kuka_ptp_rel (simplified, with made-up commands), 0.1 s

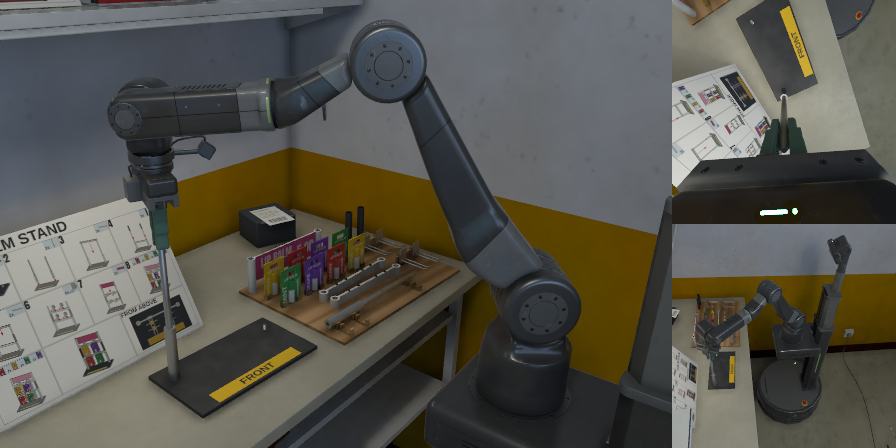R joints -37 41 54 0 86 -29, 579 309 283, 0 0 -100, -91 40 0, 11. Torso joints 467. Base. Camera -225 886 708, 56 -73 -38, -79 -61 1

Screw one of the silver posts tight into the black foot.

PTP_REL {A1 0.00, A2 0.14, A3 -0.23, A4 0.03, A5 0.10, A6 11.24}
GRIP(0.0)
